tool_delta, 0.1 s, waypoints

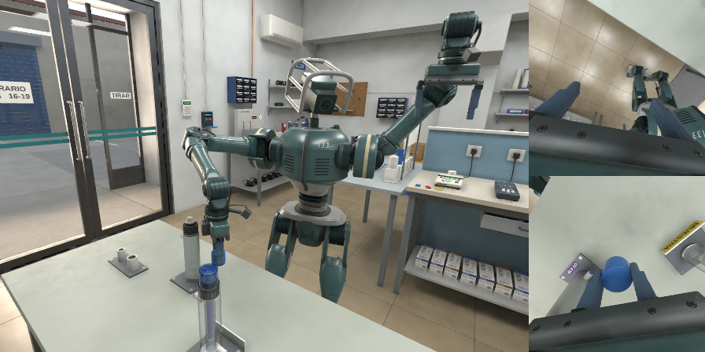R -128 444 718, 0 100 -1, 34 -1 -94, 41. L 472 23 739, 0 100 0, -92 0 38, 110. Base. Camera 593, 1 26 96, 100 -2 0

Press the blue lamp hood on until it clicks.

R494490475501500500490 L500500500 B500501500
